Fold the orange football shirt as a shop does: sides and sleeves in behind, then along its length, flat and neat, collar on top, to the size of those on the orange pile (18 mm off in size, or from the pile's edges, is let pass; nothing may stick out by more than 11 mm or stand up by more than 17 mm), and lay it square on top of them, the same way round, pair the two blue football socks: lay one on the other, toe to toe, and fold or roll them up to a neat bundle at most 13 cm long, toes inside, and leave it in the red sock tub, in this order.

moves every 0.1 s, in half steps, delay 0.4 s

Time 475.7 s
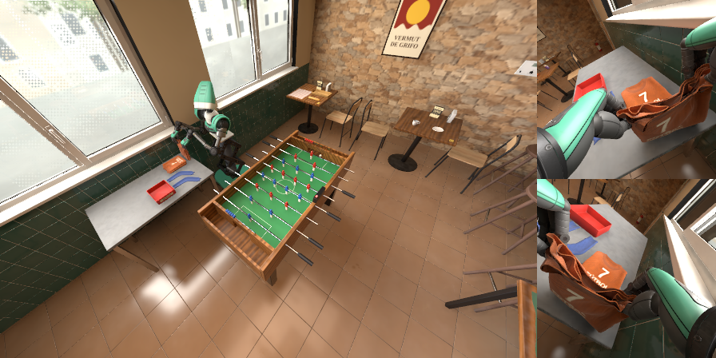C548 R210811685498599487442488419000t515534626i525549625m503550627r487547621l472549609e265820761 L239810660474596509568512572000t513455623i524445627m504456624r487453622l473451609e334810636

hold
hold
hold
hold
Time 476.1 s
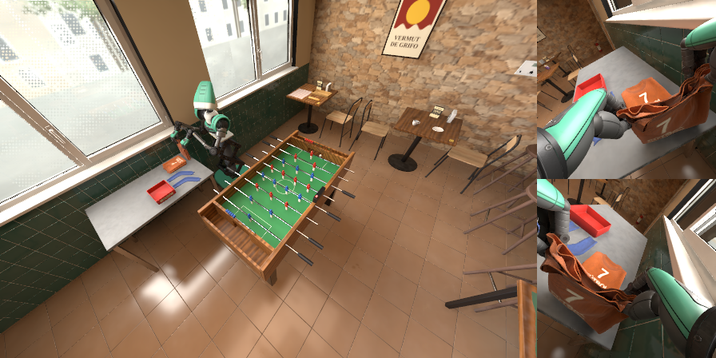C548 R210811685497599487442488419000t515534626i525549625m503550627r487547621l472549609e265820761 L240810661473596509568512572000t513455623i524445627m504456624r487453622l473451609e334810636

hold
hold
hold
hold
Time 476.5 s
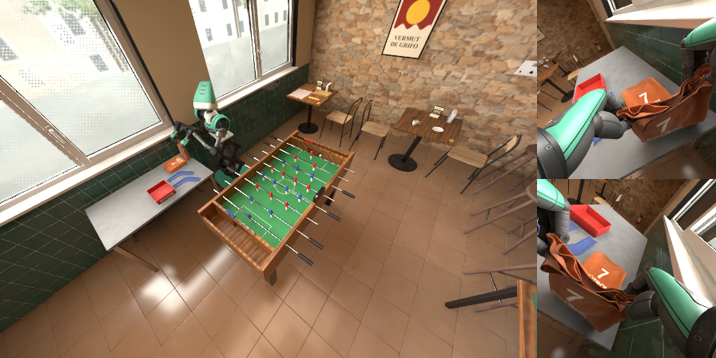C548 R210811685498599487442488419000t515534626i525549625m503550627r487547621l472549609e265820761 L239810660473596509568512572000t513455623i524445627m504456624r487453622l473451609e334810636

hold
hold
hold
hold
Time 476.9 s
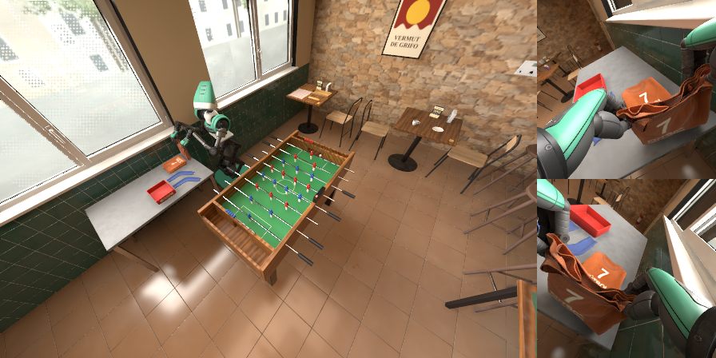C548 R210811685498599487442488419000t515534626i525549625m503550627r487547621l472549609e265820761 L239810660473596509568512572000t513455623i524445627m504456624r487453622l473451609e334810636

hold
hold
R500504498 L500504498
R500508498502500498500 L500508498502500498500
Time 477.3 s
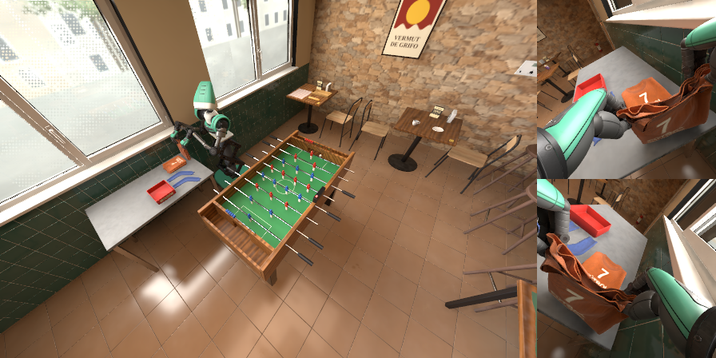C548 R210811685498599487442488419000t515534626i525549625m503550627r487547621l472549609e265820761 L239810660473596509568512572000t513455623i524445627m504456624r487453622l473451609e334810636

R500512496 L502514496
R500512496502500498500 L500516496502500498500
R500512496502500498500 L500514496502500498500
R500510498502500498500 L500510498502500498500
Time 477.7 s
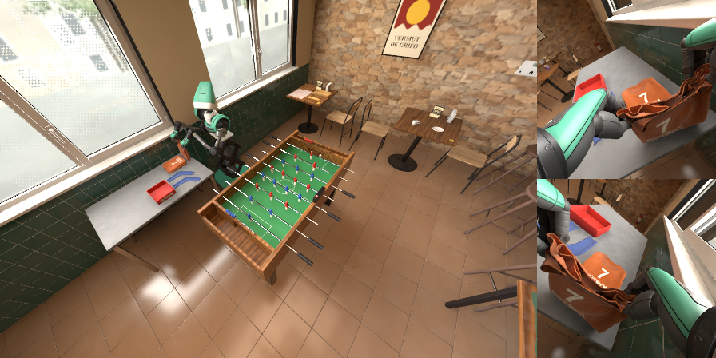C548 R210812685498599487442489419000t515534626i525549625m503550627r487547621l472549609e265820761 L239811660474596509568512572000t513455623i524445627m504456624r487453622l473451609e335810636

hold
hold
hold
B503500500
